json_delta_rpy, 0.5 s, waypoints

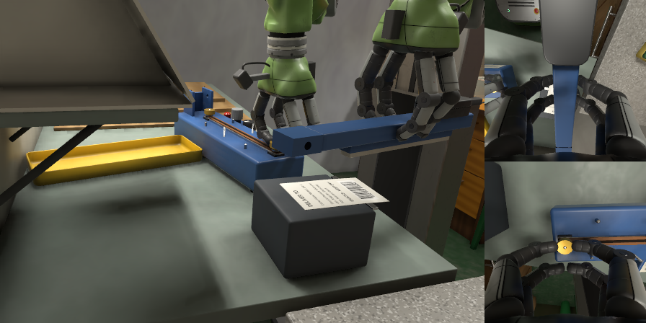R 507 204 73, -8 0 -100, -1 -100 0, 17, tips 18 -16 131, 18 16 131, -18 9 128, -18 -9 128. L 482 396 160, 0 0 -100, 1 100 0, 29, tips 19 22 146, 18 -23 146, -18 -23 146, -18 22 146. Base. Camera 926 732 292, -50 -79 -35, -85 52 5

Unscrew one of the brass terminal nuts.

{"right": {"position": {"x": 11.0, "y": -16.3, "z": 0.2}, "rotation": {"roll": 0.2, "pitch": 0.0, "yaw": 65.5}, "grip": 0.02, "thumb": {"thumb_x": 0.0, "thumb_y": 1.8, "thumb_z": -1.0}, "index": {"index_x": 0.0, "index_y": -5.0, "index_z": -1.7}, "middle": {"middle_x": 0.0, "middle_y": 1.0, "middle_z": 0.3}, "ring": {"ring_x": 0.0, "ring_y": -1.0, "ring_z": 0.2}}, "left": {"position": {"x": 0.6, "y": -0.1, "z": 1.2}, "grip": 0.11, "thumb": {"thumb_x": 0.0, "thumb_y": -32.9, "thumb_z": -17.0}, "index": {"index_x": -1.0, "index_y": 45.1, "index_z": -27.0}, "middle": {"middle_x": -1.0, "middle_y": 45.9, "middle_z": -28.0}, "ring": {"ring_x": -1.0, "ring_y": -46.0, "ring_z": -29.0}}, "base": {"forward": 0.1, "left": 0.0, "turn_left": 0.0}}
